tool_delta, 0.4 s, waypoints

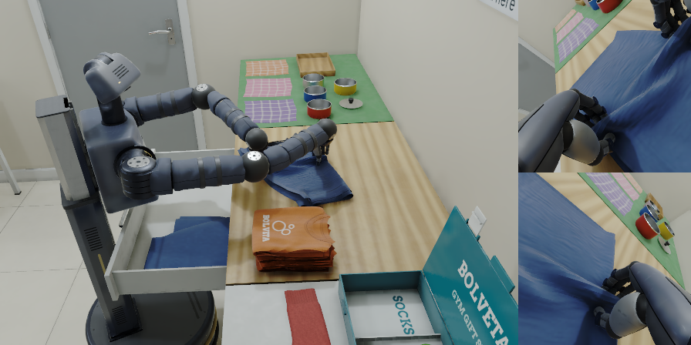R 176 907 1433, 7 100 3, -9 -3 100, 23, tips 16 35 121, 21 72 125, 4 74 124, -13 74 122, -27 76 110. L -21 906 1386, 1 100 2, -8 3 -100, 21, tips 16 -36 121, 21 -71 125, 4 -73 124, -13 -73 122, -28 -75 109. Base. Camera 1052, -3 55 83, 100 5 0

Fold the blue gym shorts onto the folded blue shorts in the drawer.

R500498506500500500501t499495503i500496500m500496500r500492500l500493500 L501501503500500500523t498520504i500495501m500497501r500497500l500497500 B500500500
